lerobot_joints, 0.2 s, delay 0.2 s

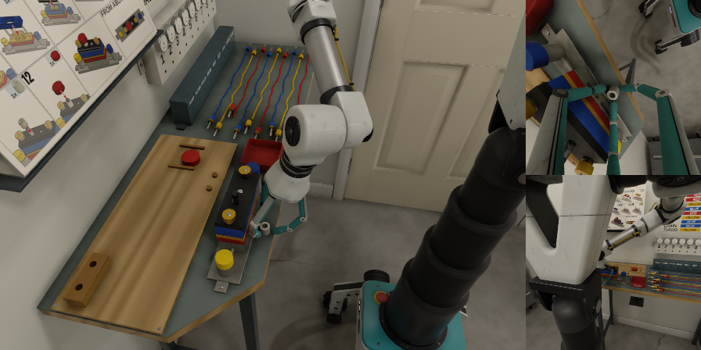R joints 79 11 -124 116 46 -72 0, 427 78 11, 28 0 -96, -48 86 -14, 33, tips 0 -23 200, 20 11 199, -20 12 200. Torso joints 502. Base. Camera 317 540 663, 16 -68 -72, -98 -21 -3
{"j1.pos": 79.0, "j2.pos": 11.1, "j3.pos": -123.7, "j4.pos": 116.0, "j5.pos": 46.5, "j6.pos": -72.2, "j7.pos": 0.2, "grip.pos": 19, "thumb_x.pos": 0.0, "thumb_y.pos": -23.3, "thumb_z.pos": 199.9, "index_x.pos": 19.6, "index_y.pos": 11.2, "index_z.pos": 199.3, "middle_x.pos": -20.0, "middle_y.pos": 11.8, "middle_z.pos": 199.8, "t1.pos": 501.7, "forward.pos": 0.0, "left.pos": 0.0, "turn_left.pos": 0.0}

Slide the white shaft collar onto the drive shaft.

{"j1.pos": 78.9, "j2.pos": 11.0, "j3.pos": -123.7, "j4.pos": 115.9, "j5.pos": 46.4, "j6.pos": -72.2, "j7.pos": 0.3, "grip.pos": 11, "thumb_x.pos": 0.0, "thumb_y.pos": -14.4, "thumb_z.pos": 199.9, "index_x.pos": 13.1, "index_y.pos": 7.9, "index_z.pos": 199.8, "middle_x.pos": -12.9, "middle_y.pos": 7.6, "middle_z.pos": 199.8, "t1.pos": 501.7, "forward.pos": 0.0, "left.pos": 0.1, "turn_left.pos": 0.0}
